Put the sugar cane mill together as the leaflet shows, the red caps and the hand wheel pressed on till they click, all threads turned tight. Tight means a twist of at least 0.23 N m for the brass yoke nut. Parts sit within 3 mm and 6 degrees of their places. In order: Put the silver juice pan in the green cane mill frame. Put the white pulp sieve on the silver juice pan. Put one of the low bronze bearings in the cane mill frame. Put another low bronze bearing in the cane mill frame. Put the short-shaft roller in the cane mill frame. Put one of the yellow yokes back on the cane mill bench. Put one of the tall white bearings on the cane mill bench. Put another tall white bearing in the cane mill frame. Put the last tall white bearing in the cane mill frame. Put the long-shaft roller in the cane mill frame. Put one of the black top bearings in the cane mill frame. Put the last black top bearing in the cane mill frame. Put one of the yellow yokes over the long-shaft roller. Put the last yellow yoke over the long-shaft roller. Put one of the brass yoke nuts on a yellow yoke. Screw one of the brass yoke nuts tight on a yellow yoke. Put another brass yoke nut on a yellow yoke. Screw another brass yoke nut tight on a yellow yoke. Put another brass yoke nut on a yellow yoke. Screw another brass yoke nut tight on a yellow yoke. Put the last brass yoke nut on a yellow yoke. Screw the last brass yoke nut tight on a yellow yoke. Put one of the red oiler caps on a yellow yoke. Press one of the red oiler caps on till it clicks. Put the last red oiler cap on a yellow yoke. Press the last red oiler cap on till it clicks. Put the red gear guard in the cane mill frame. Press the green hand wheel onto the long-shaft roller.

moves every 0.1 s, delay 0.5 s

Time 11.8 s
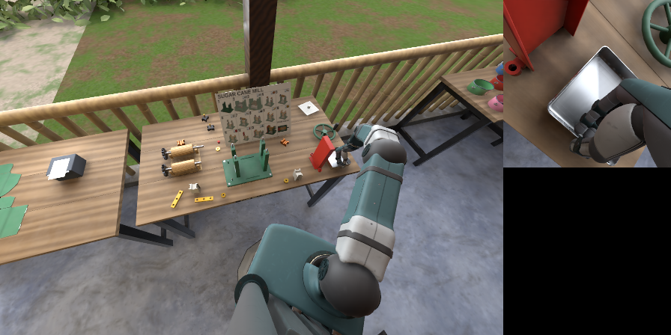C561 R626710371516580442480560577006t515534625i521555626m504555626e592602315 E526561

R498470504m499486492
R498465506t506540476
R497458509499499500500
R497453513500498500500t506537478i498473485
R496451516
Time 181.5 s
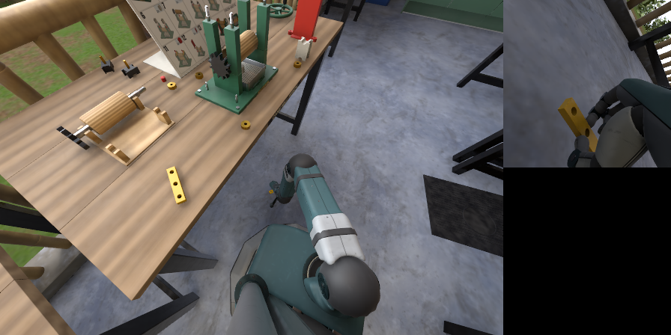C561 R541771359526596513455500589006t518531607i519561609m506544568e544632323 E526561

R500484500m500501498e500484500
R500478500e500478500
R500473500e500473501
R500473500e500473501
R500477500e500477501
R500482500e500482500
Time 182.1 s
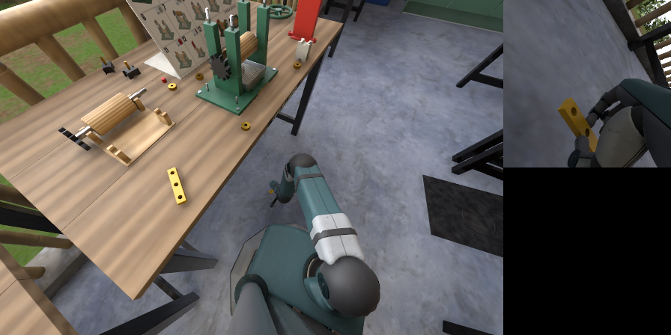C561 R541771359526596513455500589006t518531607i519561609m506544564e544631323 E526561

R500482500e500482500
R500481500e500481500
R500480500e500480500
R500480500e500480500
R500480500e500480500
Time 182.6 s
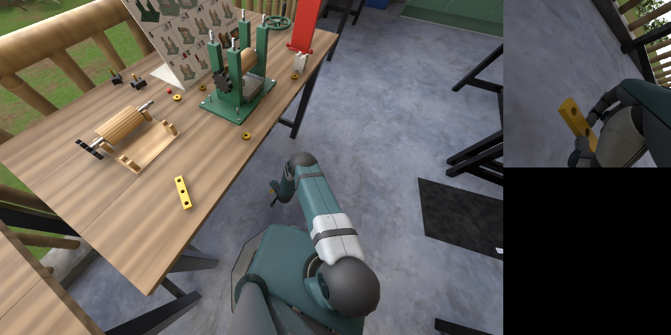C561 R541769359526596513455500589007t518531607i519561609m506545563e544629323 E526561

R500481500e500481500
R500481500e500481500
R500481500e500481500
R500481500e500482500
R500485500e500485499
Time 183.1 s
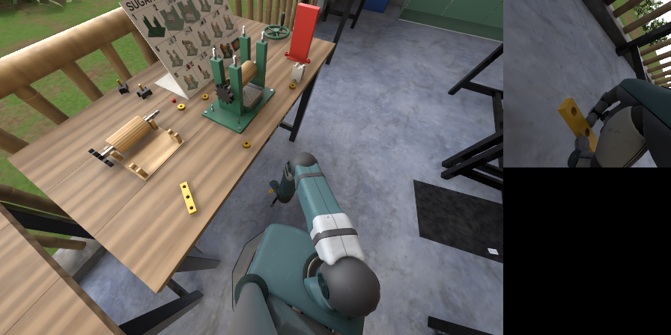C561 R541769359526596513455500589007t518531607i519561609m506545563e544630323 E526561

R500490500e500491498
hold
hold
hold
hold
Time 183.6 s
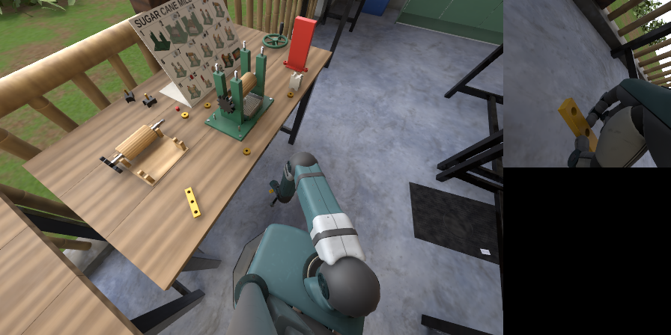C561 R541769358526596513455500589007t518531607i519561609m506545563e544630323 E526561

hold
R506489501500501500500
R513478503500503500500
R520467504500504500500
R525459505501505499500
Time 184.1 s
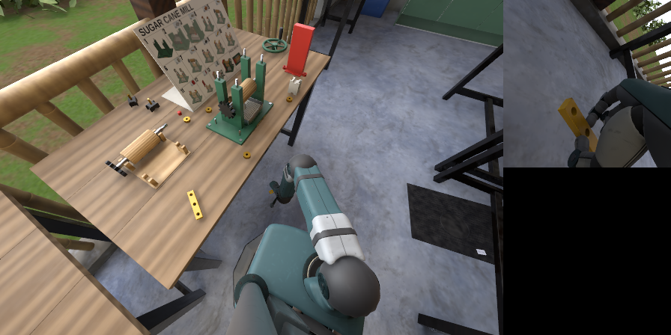C561 R541772358526596513455500589007t518531607i519561609m506545563e544632323 E526561

R529455505501505499500
R530455504500506499500
R531454504500506499500
R531454503501505498500
R529454502501505498500
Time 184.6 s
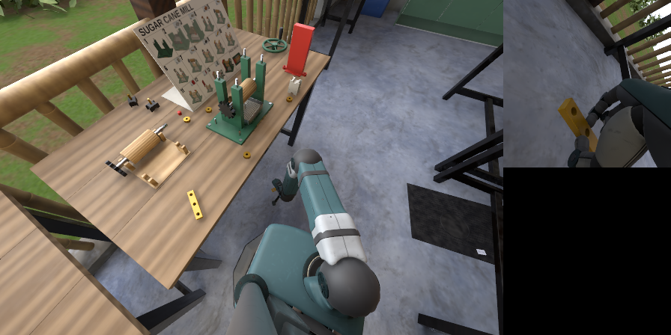C561 R546763359527596512458500591007t518531607i519561609m506545563e547624325 E526561

R528453501500505499500
R526451500500505499500
R523450500500504499500
R520449499500503499500
R518449499500503499500
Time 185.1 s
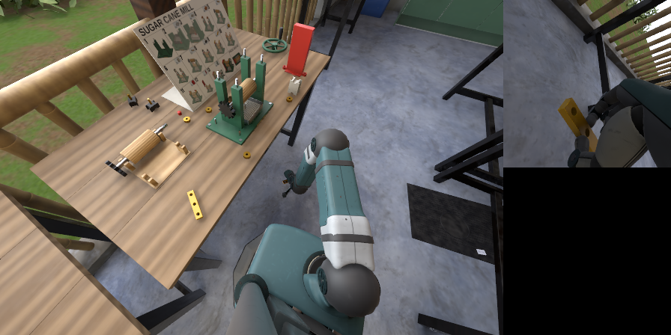C561 R561739362530595511468499595007t518531607i519561609m506545563e558600324 E526561

R515448499500503499500
R512447498
R509446498500501499500
R506446498
R502446499
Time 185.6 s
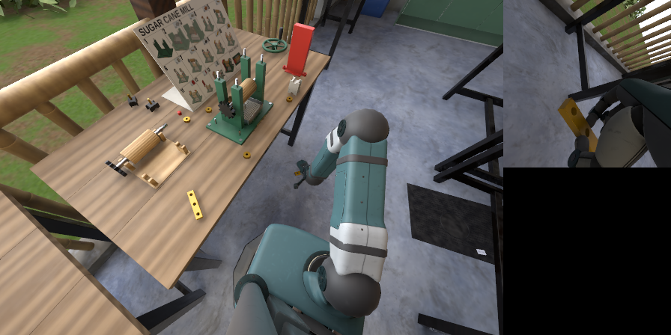C561 R573712362532594509475499597007t518531607i519561609m506545563e565575316 E526561

R500446499
R498446498
R497446498
R496446499500499500500
R495446499
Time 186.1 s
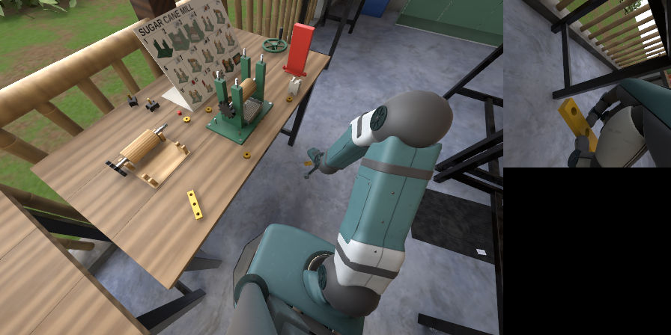C561 R579684361534594509478499598007t518531607i519561609m506545563e564551298 E526561

R495446499500499500500
R495446499500499500500
R494447499500499500500
R491447499499498500500
R485449499499496500500
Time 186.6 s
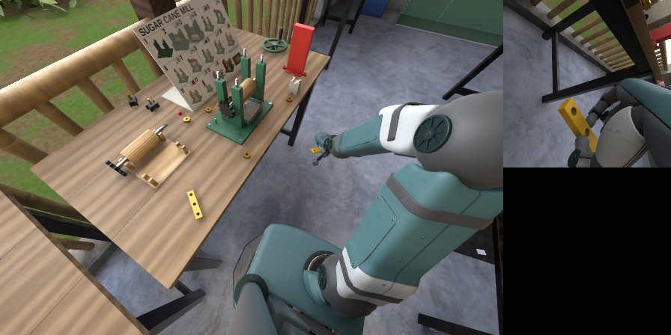C561 R578655360534594509478498597007t518531607i519561609m506545563e559535275 E526561

R478452499500495500500
R469458498500493500500
R460466498500490500500
R452477497500489500500
R448487495500488500500
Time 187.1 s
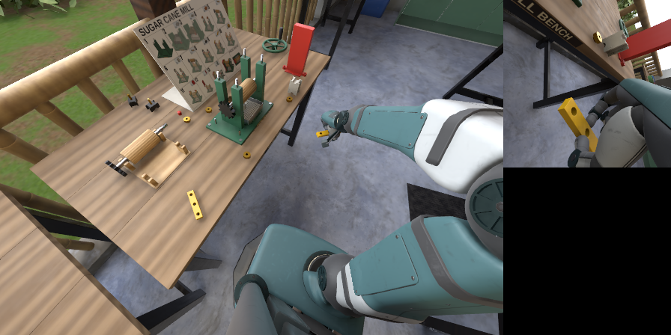C561 R574626359534594510475499597007t518531607i519561609m506545563e554528253 E526561

R446495492500487500500
R444501489500487501500
R444504486500487501500
R445504483500486500500
R446504481500486500500
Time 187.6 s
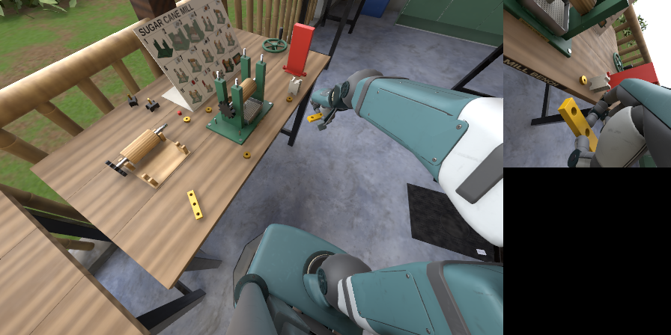C561 R557605358532593515461499592007t518531607i519561609m506545563e552527241 E526561

R446505478500486501500
R447505475500486501500
R449504472499486501500
R450504470499486500500
R452505468500486501500
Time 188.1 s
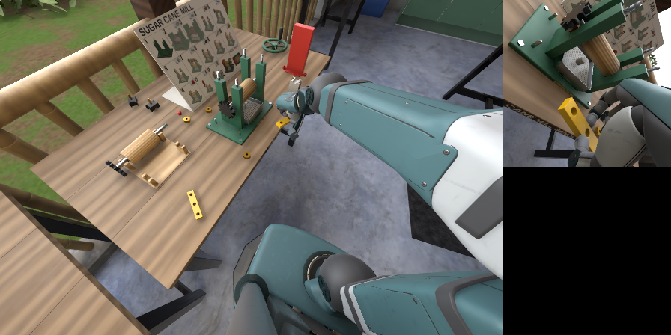C561 R529605352528593523439499580007t518531607i519561609m506545563e553527237 E526561

R454505464500486501500
R456505462500485500500
R459506461500486500500
R463510462499487501500
R472518470499490501500
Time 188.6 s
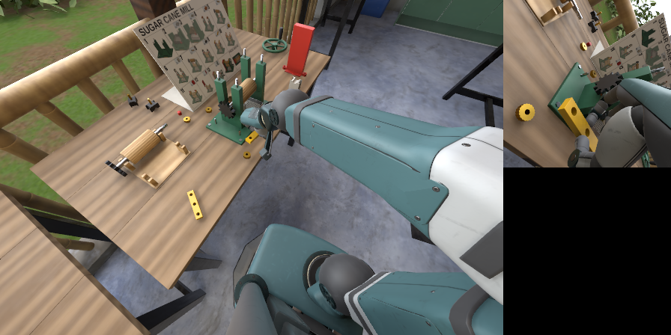C561 R503607339521593528421499562007t518531607i519561609m506545563e555528235 E526561

R482525480500494501500
R490530489500497500500
R496530494
R498528498
R499522499500500500500
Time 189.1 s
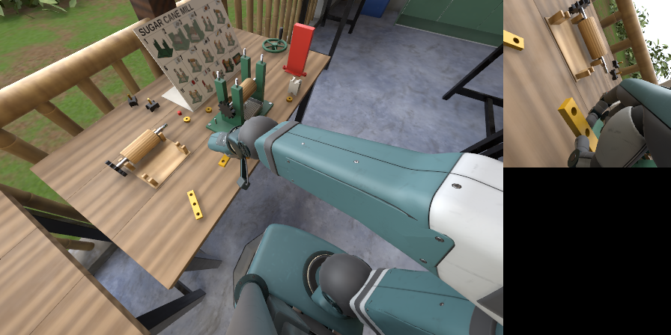C561 R482610321513593533408499540007t518531607i519561609m506545563e558528234 E526561

R499512499
hold
R500500499i501490494
hold
hold
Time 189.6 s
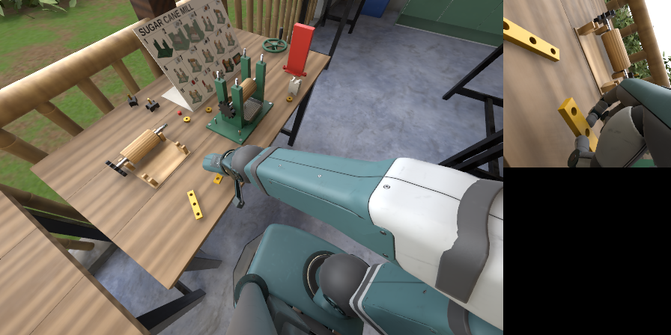C561 R477624316511594534406499534007t518531607i519561609m506545563e553527239 E526561

R500502500
R500504500
R500505500
R500505499
R500505499
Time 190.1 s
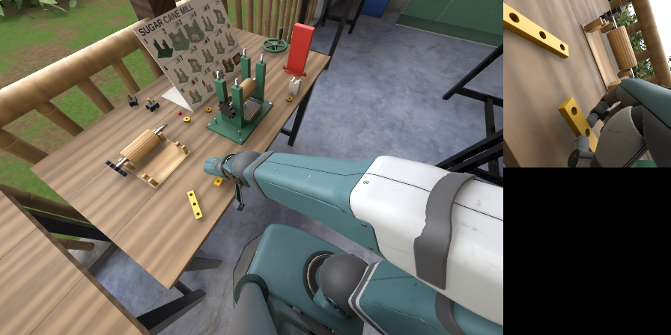C561 R477627316511594534406499534007t518531607i518561609m506545563e552527241 E526561

R500505500
hold
hold
hold
R500500500t500506497i502492495
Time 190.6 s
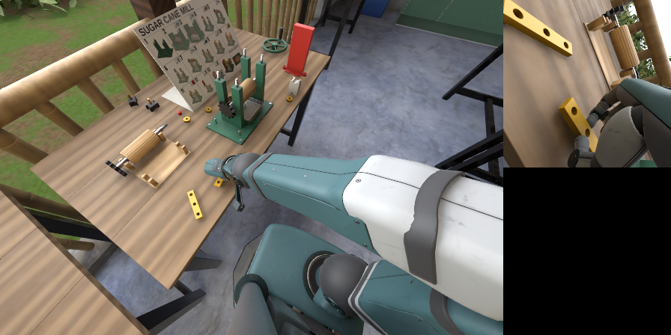C561 R477630316511594534406499534007t518531607i518561609m506545563e551527242 E526561

Rt500502499i501497499
Rt500499500i500501500
Rt500496501i499503500
Rt500494501i499505500
Rt499490500i499510499m500499505
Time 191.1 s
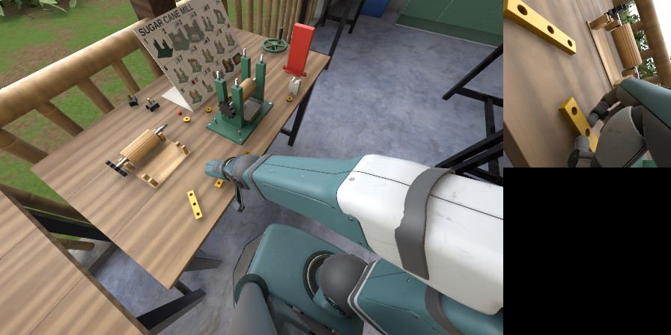C561 R477631316511594534406499534007t518531607i518561609m506545563e550527242 E526561

Rt499495499i499508499m500498507
Ri500504499m500498508
R500498500m500500506
R500489499m500501505
R500478499
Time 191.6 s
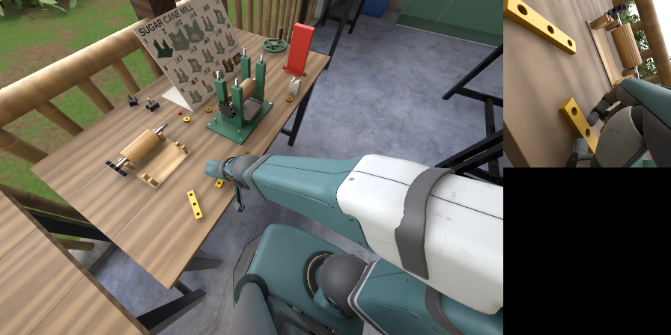C561 R477631316511594534406499534014t518526608i517565609m506545563e550527242 E526561

R501470500
R502468503499501500500t500501500
R506470510498505500500
R512474519496510501500
R518481527495514501500
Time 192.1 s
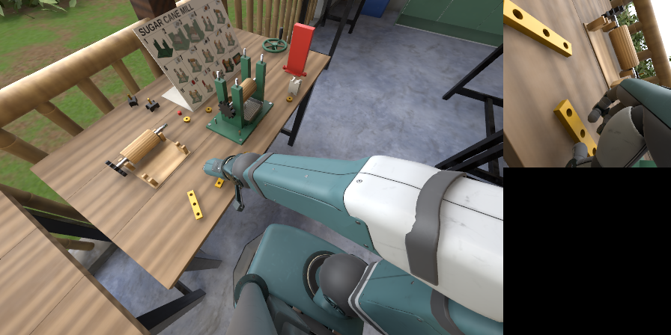C561 R477628316511594534406499534020t517522607i517571608m506543573e551527241 E526561

R523488532494517501500
R527492534494518502500
R530492534494518502500
R532492533494518502500
R533492533494519502500
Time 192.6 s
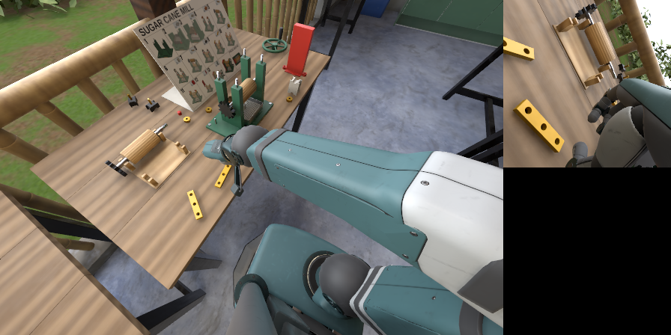C561 R480614319512595530409499541019t517523607i517571608m506544574e556528236 E526561

R535492531494519502500
R537492529494518502500
R538493527495518502500
R538495525495518503500
R539497523495519503500
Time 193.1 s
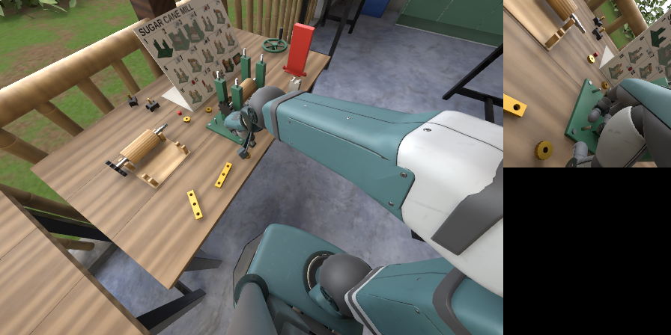C561 R495608337516598512429503570019t517523607i517571608m506544574e552527240 E526561

R539497521494518503500
R539499518494518503500
R539500515495518503500
R539500513495518503500
R539500512495518503500
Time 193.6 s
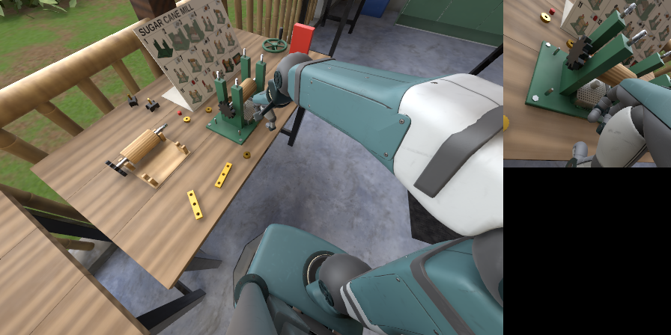C561 R513605350512599495457509590019t517523607i517571608m506544574e550528247 E526561

R540501511495518503500
R540501509495518504500
R540501508495518504500
R541501507496518503500
R541501505496518503500
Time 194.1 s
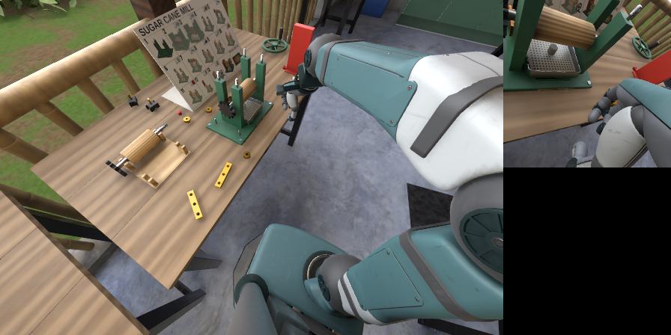C561 R532604358501598482488518598019t517523607i517571608m506544574e550528253 E526561

R541501503495518504500
R541501502496518504500
R541501501496518504500
R539501499496518503500
R537501499496516503500
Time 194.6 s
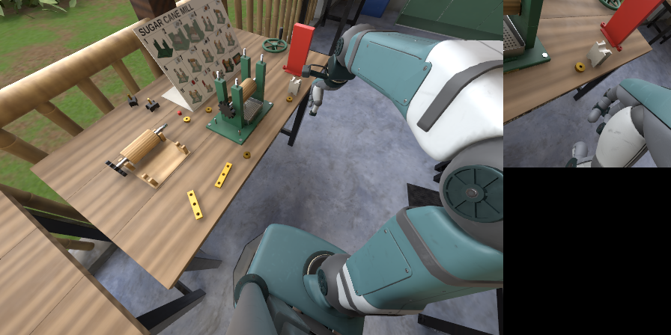C561 R552605363487596475520527594019t517523607i517571608m506544574e553530260 E526561

R529501498497513502500
R521501498498509502500
R511500498
R505499499500501500500
hold
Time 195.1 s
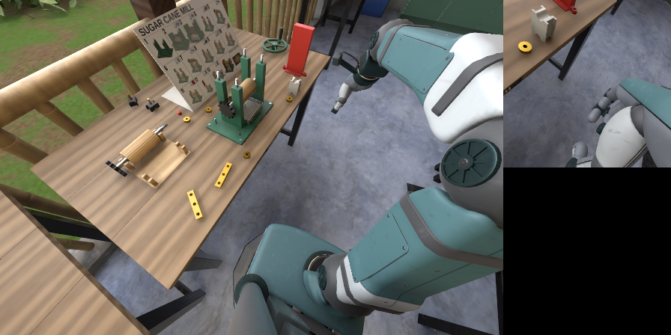C561 R572605363472592475548537580019t517523607i517571608m506544574e557531265 E526561

R500500500
hold
Rt500498504i499503506
Rt500489513i497514514
Rt500476517i498527516
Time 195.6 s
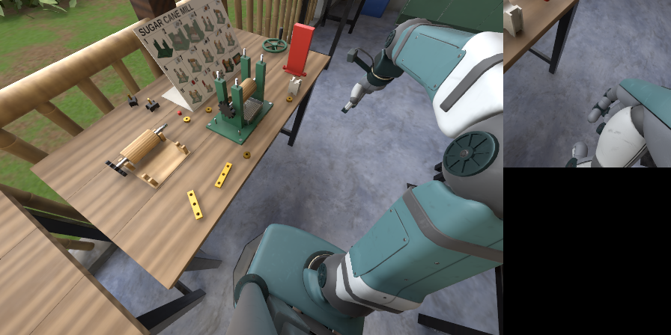C561 R579605363467591476556540573019t517523607i517571608m506544574e560532267 E526561

Rt499469512i499529509
Rt500476504i501519502
Rt498488500i501508499
Rt499495499
Rt498498499
R500502499t499509501i500495502
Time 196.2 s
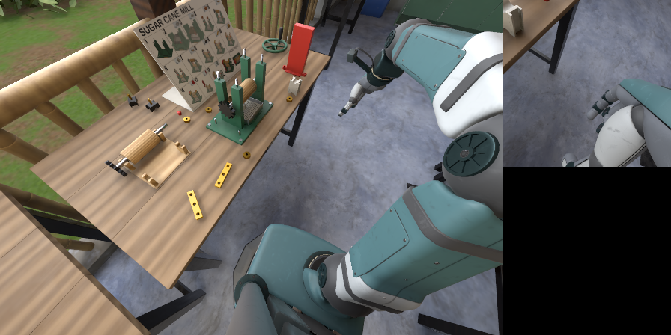C561 R579605363467591476555540573046t517507622i514592624m506544574e560532267 E526561

R501510497498504501500t500511501i500489502
R503520495496507503500t500515501i500489501
R504532493493511504500t500512500i500488500
R505541490492514505500t500512500i500490500
R505545489491516505500t500506500i500489500
R505545489491516505500t500505500i500495500
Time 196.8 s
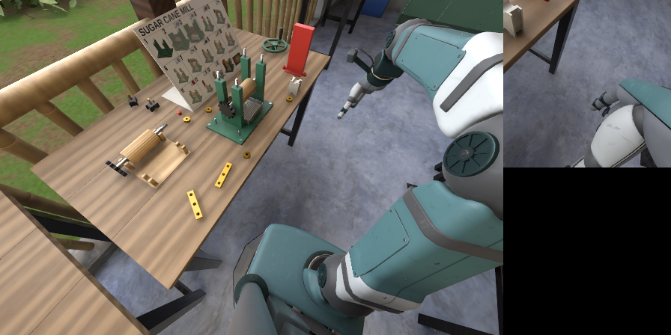C561 R579605363467591476555540573071t515489623i515606624m506544574e560532267 E526561

R505545489490515504500i500496500
R505545488490515504500t500505500i500498500
R504546488490516503500t500499500i500499500
R504545488491516503500t500505500i500494500m500500499
R502546488490516502500t500499500i500499500m500500501
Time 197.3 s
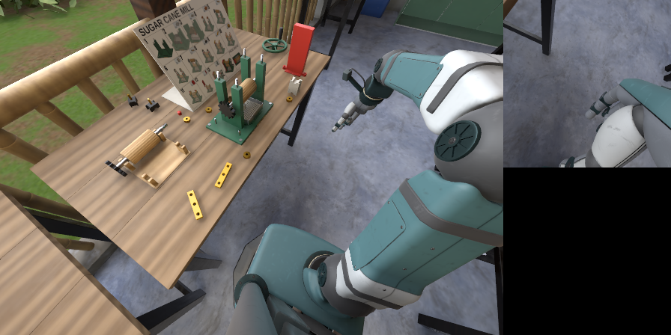C561 R580623358455585473566552554040t515509624i515586626m506544574e562535273 E526561

R499546487489515502500i500501500
R495546485489514502500m500500501
R491546482488514501500
R486545480487513500500
R481544478487511500500
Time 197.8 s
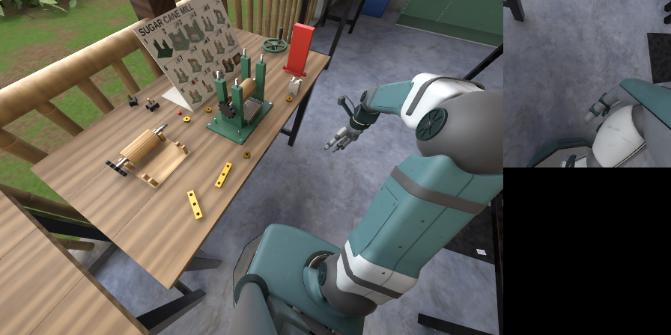C561 R582647352441577474573564523035t515512624i515581626m506544574e568541284 E526561

R477541476487509499500
R474538474486507499500
R474537472486506498500
R474536471487505497500
R475535470487505497500
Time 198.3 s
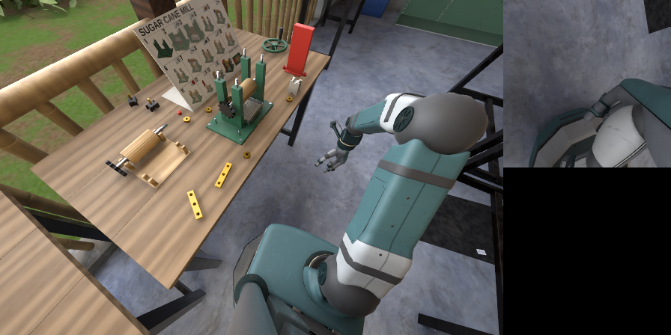C561 R578672343432569474573567488036t515512624i515582626m506543575e572552297 E526561

R477536469486505496500
R479537468486505495500
R480536468486504494500
R480535467487503494500
R480534466487501494500
